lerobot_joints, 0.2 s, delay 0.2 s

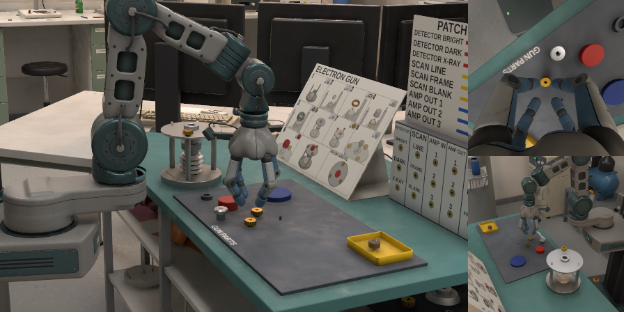R joints -9 7 -1 127 0 54 -25, 505 38 79, 0 0 -100, 89 46 0, 37, tips 0 -28 158, 28 0 157, 0 28 157, -28 0 157. Torso joints 586. Base. Camera 217 -1446 625, 16 94 -29, 99 -16 2
{"j1.pos": -9.1, "j2.pos": 7.2, "j3.pos": -1.3, "j4.pos": 127.5, "j5.pos": -0.4, "j6.pos": 54.0, "j7.pos": -25.2, "grip.pos": 23, "thumb_x.pos": 0.0, "thumb_y.pos": -28.4, "thumb_z.pos": 157.7, "index_x.pos": 27.5, "index_y.pos": 0.0, "index_z.pos": 157.0, "middle_x.pos": 0.0, "middle_y.pos": 27.8, "middle_z.pos": 157.3, "ring_x.pos": -27.9, "ring_y.pos": 0.0, "ring_z.pos": 157.3, "t1.pos": 585.6, "forward.pos": 0.0, "left.pos": 0.0, "turn_left.pos": 0.0}

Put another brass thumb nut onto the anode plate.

{"j1.pos": -9.1, "j2.pos": 7.2, "j3.pos": 1.9, "j4.pos": 130.3, "j5.pos": -0.3, "j6.pos": 48.0, "j7.pos": -25.1, "grip.pos": 23, "thumb_x.pos": 0.0, "thumb_y.pos": -28.3, "thumb_z.pos": 157.7, "index_x.pos": 28.1, "index_y.pos": 0.0, "index_z.pos": 157.0, "middle_x.pos": 0.0, "middle_y.pos": 27.5, "middle_z.pos": 157.2, "ring_x.pos": -27.5, "ring_y.pos": 0.0, "ring_z.pos": 157.2, "t1.pos": 585.5, "forward.pos": -0.1, "left.pos": 0.0, "turn_left.pos": 0.0}
